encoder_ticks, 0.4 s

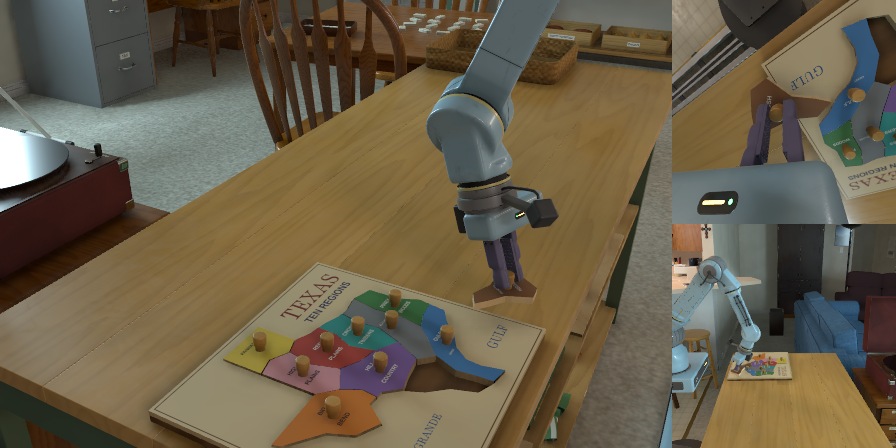R joints 19 34 15 127 -17 48 7, 387 -26 77, -35 12 -93, 34 94 0, 14. Torso joints 518. Base. Camera 205 698 530, 44 -77 -47, -87 -49 0
2268,2436,2220,3498,1853,2591,2122,14,518,0,0,2048

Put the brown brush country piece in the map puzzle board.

2150,2442,2250,3491,1675,2628,1993,0,518,0,0,2048
